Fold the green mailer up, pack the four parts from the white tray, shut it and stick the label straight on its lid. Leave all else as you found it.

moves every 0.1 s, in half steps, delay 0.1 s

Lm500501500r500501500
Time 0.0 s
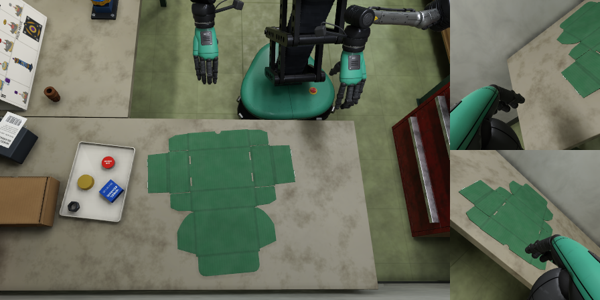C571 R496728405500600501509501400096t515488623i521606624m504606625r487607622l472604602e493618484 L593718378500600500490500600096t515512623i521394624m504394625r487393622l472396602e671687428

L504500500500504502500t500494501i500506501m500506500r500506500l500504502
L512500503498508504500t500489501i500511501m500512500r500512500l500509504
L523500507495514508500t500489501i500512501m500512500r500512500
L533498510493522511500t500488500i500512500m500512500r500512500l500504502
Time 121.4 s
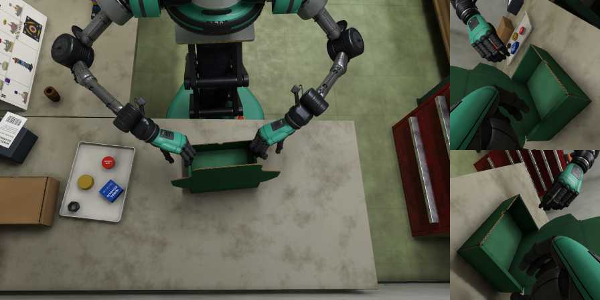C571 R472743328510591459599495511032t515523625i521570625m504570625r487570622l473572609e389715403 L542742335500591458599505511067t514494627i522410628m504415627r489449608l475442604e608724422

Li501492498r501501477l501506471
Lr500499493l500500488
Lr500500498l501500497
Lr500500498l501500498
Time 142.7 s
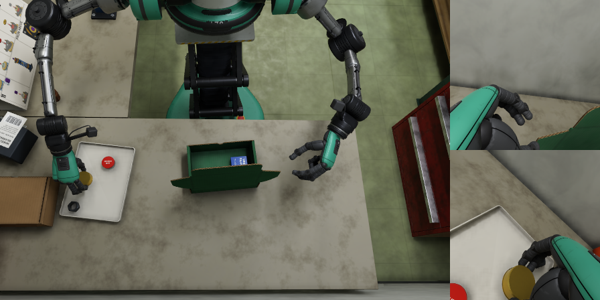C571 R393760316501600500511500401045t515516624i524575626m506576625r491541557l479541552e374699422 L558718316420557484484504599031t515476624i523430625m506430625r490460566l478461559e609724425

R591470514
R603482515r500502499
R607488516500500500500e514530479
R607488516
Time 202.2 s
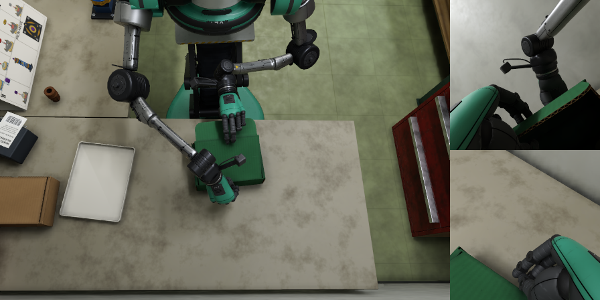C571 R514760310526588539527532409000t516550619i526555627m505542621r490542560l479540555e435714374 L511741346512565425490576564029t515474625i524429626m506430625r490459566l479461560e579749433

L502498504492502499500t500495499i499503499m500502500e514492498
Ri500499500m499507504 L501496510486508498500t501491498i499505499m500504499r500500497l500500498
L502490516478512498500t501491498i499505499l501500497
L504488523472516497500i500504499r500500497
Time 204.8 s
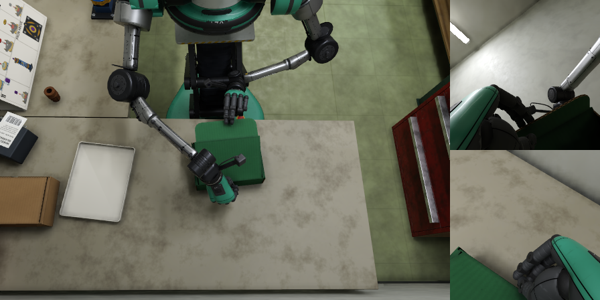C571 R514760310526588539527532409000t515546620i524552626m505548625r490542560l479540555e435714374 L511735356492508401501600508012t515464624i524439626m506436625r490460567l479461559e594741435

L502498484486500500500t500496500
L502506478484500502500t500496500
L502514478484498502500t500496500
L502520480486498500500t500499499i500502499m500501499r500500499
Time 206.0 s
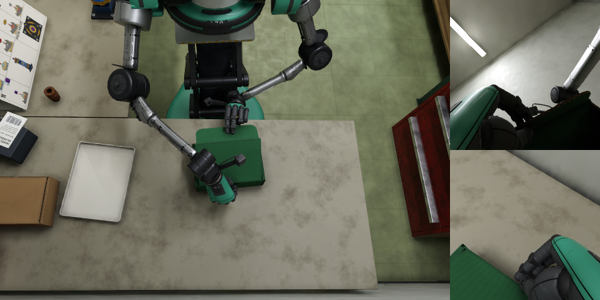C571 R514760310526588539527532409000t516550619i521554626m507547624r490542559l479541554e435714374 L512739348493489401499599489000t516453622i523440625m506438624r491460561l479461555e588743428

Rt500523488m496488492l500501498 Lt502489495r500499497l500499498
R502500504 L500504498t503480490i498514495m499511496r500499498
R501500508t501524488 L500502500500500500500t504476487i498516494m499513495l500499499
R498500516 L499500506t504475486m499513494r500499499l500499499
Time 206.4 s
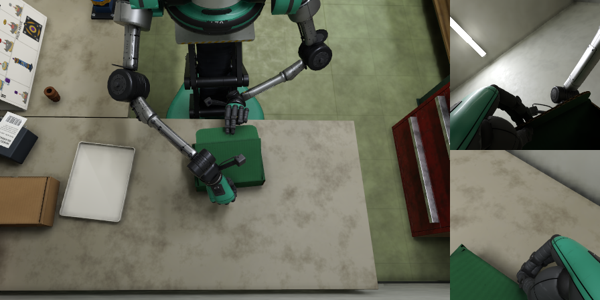C571 R514760310526588539527532409000t517551620i518556627m507547624r490543556l478542551e435714374 L512739348493489401499599489000t516453622i523440625m506439624r490459558l479460553e588743428

R498502522t502523487m497487491 L499498510498502500500i497516494
R499502526i502478490 L498498514496502500500r500499499l500499499
R499502528t501515491i503482492m497489493r500501498l500501498 L499496512496500500500r499499499
R499502528t500507496i504486495m498493496 L499496510496500500500
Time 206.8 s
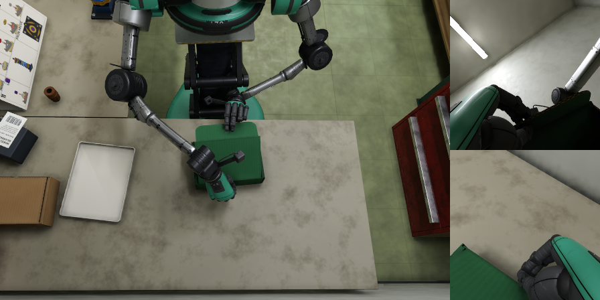C571 R514759313527588538527531409000t517552620i518558627m506548625r490543556l478542551e432715375 L511738351492486401499599486000t516452621i524440625m506439624r490458557l478459552e588743429

R499502528t498498500i503491498m497497499r500501498 L499496508492500501500
R497502526t496491502i499497500m497499500r499501499 L499498506490500501500
R497504526t499502499i497492498m500494497r499499502l501499502 L499498506490500501500
R497504524t501514493i496485494m500488493r500499503l501498503 L500498504492500499500
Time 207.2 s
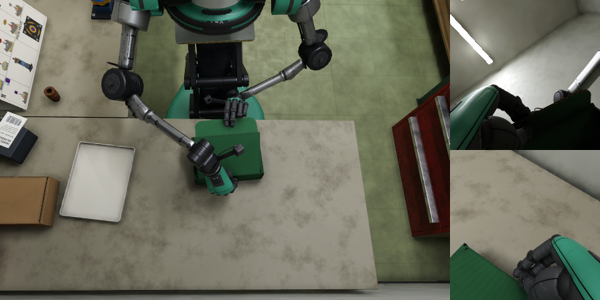C571 R513759317527588538527531409000t516553619i525556627m504549625r490544554l478543549e429717377 L511736354492480402498598480000t516452621i524440625m506439624r490458556l478458551e588743429

R500504522t503520489i495481491m499485491l501499502 L500498502494500499500
R500504516t502520489m498485490 L500498500496500502500
Rm496485491r500500499
hold
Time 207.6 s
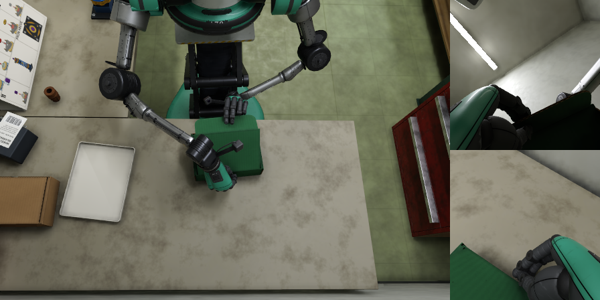C571 R513759320526588538527531409000t518554619i526555626m508549625r490543557l478542551e427718378 L511735355492474404497596474000t516452621i524440625m506439624r489458556l478458551e587744428

Rm497485491
Rt502519489m498485490
R499504506t502519489i494483492
R499504508r500501500 L502504496
R499504512t501512494i494488494m499488493r500501498l500501498 L502506498t504478487i497517493m499513494r500499499
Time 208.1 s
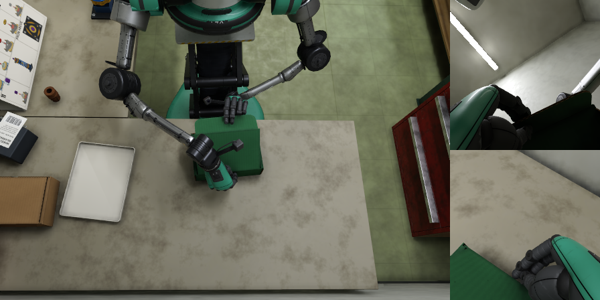C571 R513759320527588538527531409000t517558618i527550624m506549624r490543556l478542551e427718378 L511735355492474404497596474000t516452621i524440625m506439624r489458556l478458551e587744428

R500502514t499501500i495496499m499493497 L500510500
R500502516t498493503i497500500m500497499r499501498 L500512500502498498500
R498502518t498487504i500501501m500499500l500500499 L500512500
R498504520t498487504r500500502l500499502 L500512498
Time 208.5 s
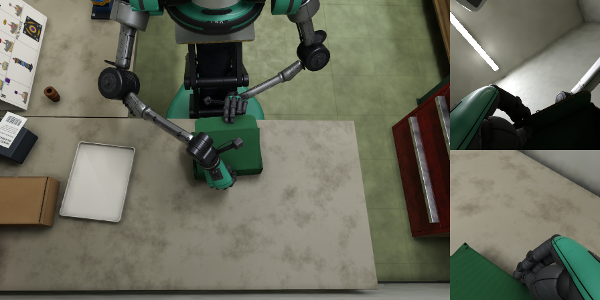C571 R513759322527589538527531409000t516558618i525552625m505550625r490544554l478543549e426718378 L511736356492473404498596473000t515452621i523440625m505438624r490457556l478458551e587744428

R500506518i500500501r500498503l501498503 L500510496
Rt497488504m500497499r500498504l501498504 L502508496
Rr500499503l501499503
Ri501500500m500497499r500499503
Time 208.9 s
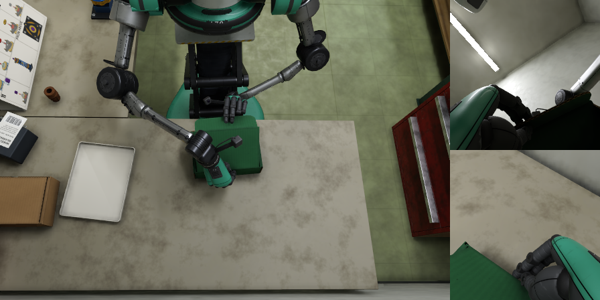C571 R512759323527589538527531409000t516556617i525553626m505552626r490542558l478540553e425718379 L511737357492473404498596473000t515452621i523440625m505438624r490457556l478458551e586744428

Rt497489503l501500502
hold
Rt498494502i499497499m500495498r500500501 L501506494t502488495i499509497m500508497
Rt499506497i497491496m500489494 L501510494t500499500i500501500m500501500
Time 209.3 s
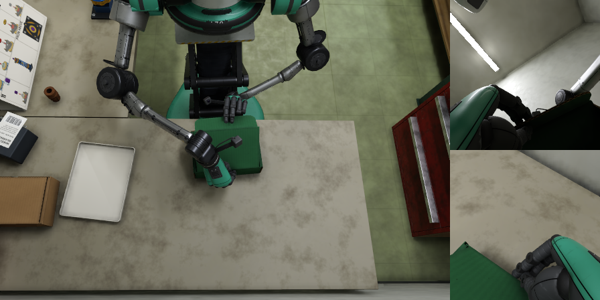C571 R512759323527589538527531409000t516555617i526553626m505551626r490541560l479540555e425718379 L511737357492473404498596473000t515452621i523440625m506438624r490457556l478458551e586744428

Rt501517491i495485493m499483490r500501498l500500499 L501512494t500501500i500499500m500499500
R503506512t502518491i495486493l500500498 L501512494t500501500i500499500m500499500
Ri494489494r500501497 L501512492506498501500t500502499i499499499m500500499
Ri494490495r500501497l500501498 L503512492508498499500t500503499i499499499m500500499
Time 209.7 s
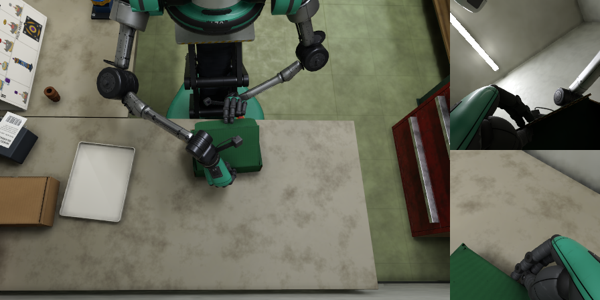C571 R512760323527588538527532409000t518558617i527548624m507549624r490542559l479540553e425719379 L510739356492473404498596474005t515454622i524435626m506433625r490457556l478458551e586744428

Rt500515491l500501498 L503512494512498499500t500516501i499494499m500495499r500502504l501502502
L501514494518498500500t500521503i500489500m500489500r500501504l501503503
Rt501515491i493489494m498486491 L500512496524496499500t500519503i500489499m500490500r500502507l500501504
Rt500508495i494493496m498489493r500501498l500501498 L500510498530494497500t500512501i500493499m500493500l500501503
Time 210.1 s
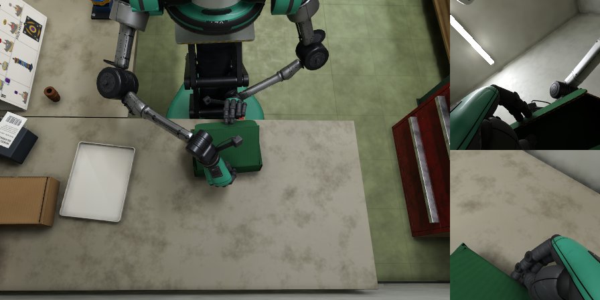C571 R512760324526588539527532409000t518559617i527549624m507549624r490543556l478541551e425719379 L511742355493482402498598482033t515470623i524424625m506421625r490458559l479461553e586745430

Rt498500500i496497498m498493496 L500508500534492498500r500500504
Rt498492504i499500500m500498499r499501498 L500506502538492498500t500503500i499502500m500502500r500500502l501500502e514498522
Rt498486505i500502501m501501500r499501498l500501499 L500506502540492500500i499505501m500505501r500500502l501500502
Rr500499501l501499502 L500504502540492500500i499507501m500508501
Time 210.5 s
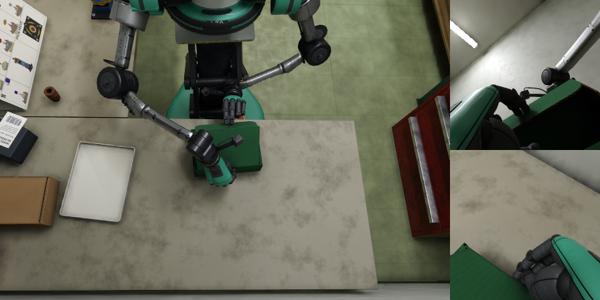C571 R513760324527588539527532409000t516558618i525551624m504549624r490544555l478542550e425719379 L511743356499506400500600506049t515479624i524417625m506412625r490459564l478461556e588745435

Ri500501501r500498503l501499503 L500502502540492500500i500507500m500511500r500500502l500500502
Ri501501501m500499500r500498505l501498504 L500500502540492500500i500507499m499513500
Rt497488504m499500500l501499503 L498500500538492502500i501504500m499514500l500500502
Ri501502502m499500501r500500503 L498498500538494502500m499511499r500501500
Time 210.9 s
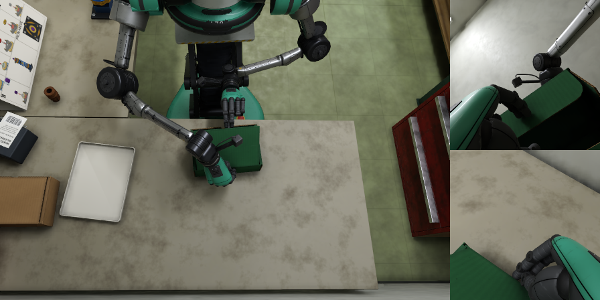C571 R512760324527588539527532409000t516556617i525551625m505549624r490542558l478541553e425719379 L511744357505532405499595532042t515479624i523425625m506419625r490459566l478461559e589745440

Rt496489504l501500501 L498496502538494504500i500501501m500507500
Rr500500501l500500501 L498494504538492504500i500501500m500503500
Rt497489504i501502501 L498494502534494504500m500497501
Rt496489503 L498494502528496503500
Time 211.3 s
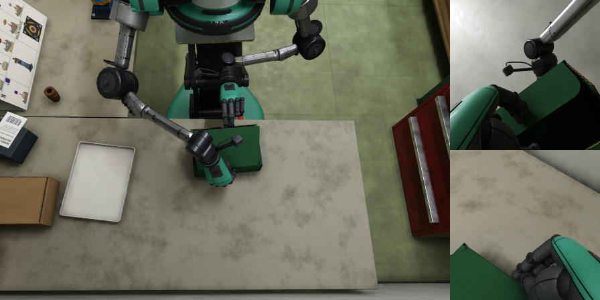C571 R513760324527588539527532409000t515555617i526551626m504549624r490542560l478541554e425719379 L510744358509556418494583556037t515479624i524427625m506428625r490460566l478461560e585748443

Ri501502500 L498498500518496502500m500498500
Ri501502500 L500500500508498501500m501501500
Ri501503500 Le503498492
hold
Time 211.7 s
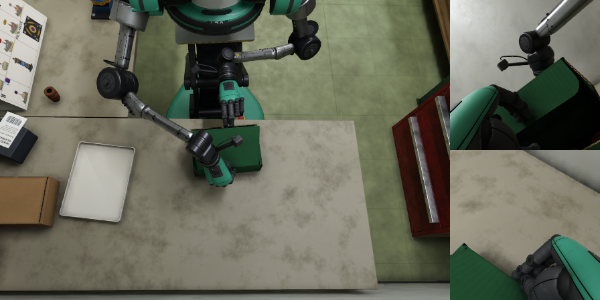C571 R513760324526588539527532409000t515553617i526551626m504548624r490542560l478541555e425719379 L510744359509565424492576564037t515479624i524428625m507426625r490460566l478461560e582749443

Rt496491503i502504501m500502501 Lm500501500
L500500498
R504496500500502500500
R511486493500504500500t495490503
R513472491502506500500i502504501 Li500498501
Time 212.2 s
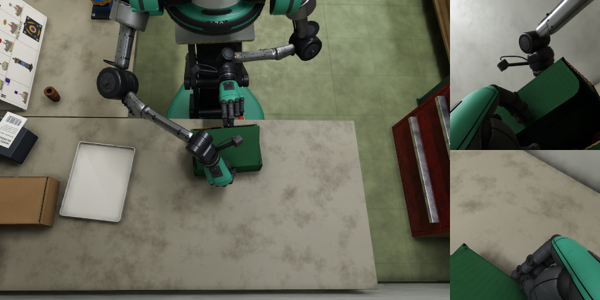C571 R513759324527588539527532409000t515552616i527551626m504548624r490542560l478541555e425719379 L510744359509564424492576564036t515479624i524428625m507427625r490460566l478461560e582749443

R508456497504506498500e503480488
R497444512507504495500t495491503
R482438532509500491500
R475446546511498491500m500504502 L500500500
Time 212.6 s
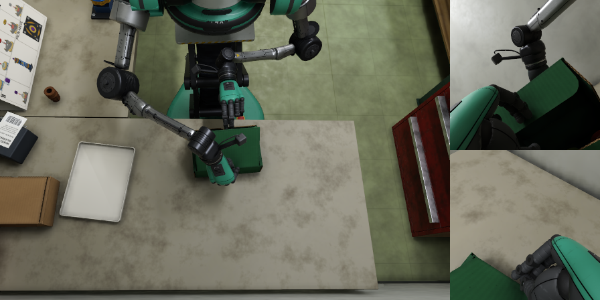C571 R514751324530587540524534409000t515551616i527551626m504546623r490542560l478541555e426715377 L510744359509564424492577564037t515479624i524427626m507427625r490460566l478461560e582749443

R477462548t495492502 L502500500
R484484540502498500500 L506504503502500500500
R492506535497500508500 L509506509504502500500
R497516528493502511500t495493503 L509510513506502501500i501496500
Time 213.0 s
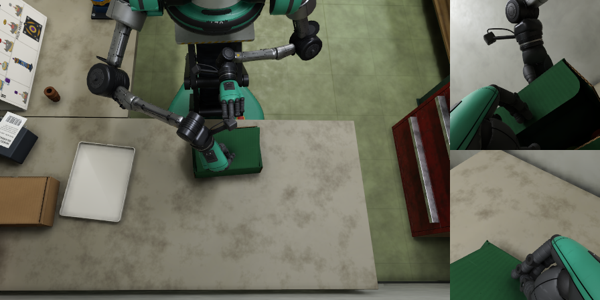C571 R510742332533584543526536410000t515550616i528552626m504549625r490542560l478541555e418715379 L510744359509565424492576564036t515479624i523430625m507427625r490460566l478461560e583749443

R500516520493502509500 L505514513506502501500i501495500
R500514514497502506500i501502500 L501512508i501494500
L500506504502500500500i501494500
hold
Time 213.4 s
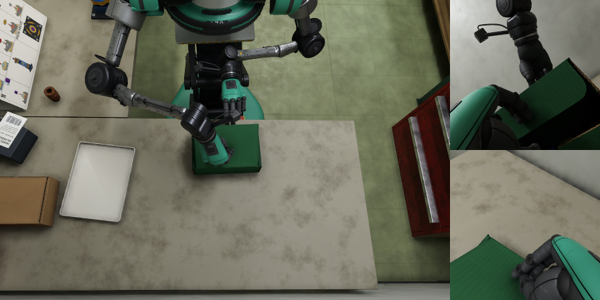C571 R510744336528588538522533408000t515549617i528553626m504549624r490542560l478541555e417715380 L512747362508567427493574567035t515479624i524429625m507428625r490460566l478461560e585748445

Li500494501
Rt494495502 Lm499498500
R499510506500502502500i501503500 L502504500500502500500
R497512508498506504500m500501501 L506510503502506500500i500494501
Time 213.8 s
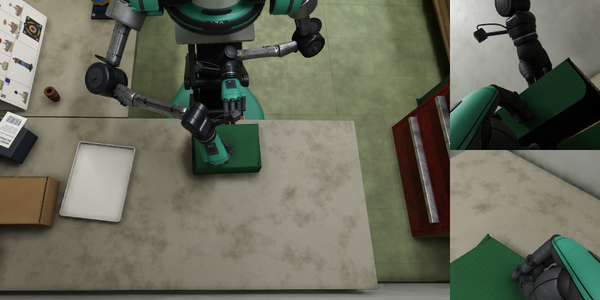C571 R510744336528588538522533408000t515548617i527551626m504549624r490542560l478541555e417715380 L511747362508568427493574567036t515479624i524428625m506427625r490460566l478461560e585748446

R497516512495508508500 L507520509504508500500
R496522514495510511500 L507530511506506501500m500499501
R498526516493508513500 L502534514506504501500
R498530516491506513500i501502500 L502530518i501498501
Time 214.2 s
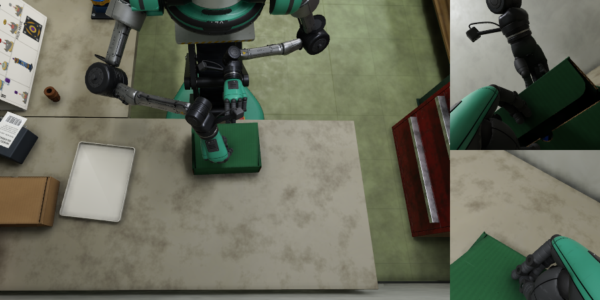C571 R509746337526591533515530406000t515548617i527551626m505548624r490542560l478541555e417716380 L512752365504570428496572570037t515479624i524424626m506428625r490460566l478461560e589746448

R498532516490504515500 L499522524
R498534514490502515500 L499514532502500500500i501499501m500496501
R499530512493502513500 L498508534i500499500
R501526508493502509500 L497500532i500502499m500500499
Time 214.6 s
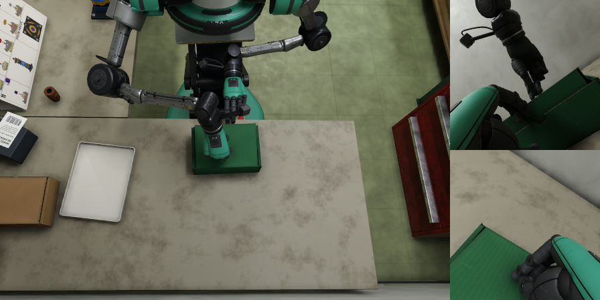C571 R509751339517595525510523403000t515548617i527551626m505547624r490542560l478541555e418717380 L512756371504571430497571571039t515479624i524423626m506426626r490460566l478461560e590745451

R501522506495500508500 L497496524i499503499
R500518504495500506500i501503500 L498494516
R500514504 L499496510m500501500
Li500501500e503498494
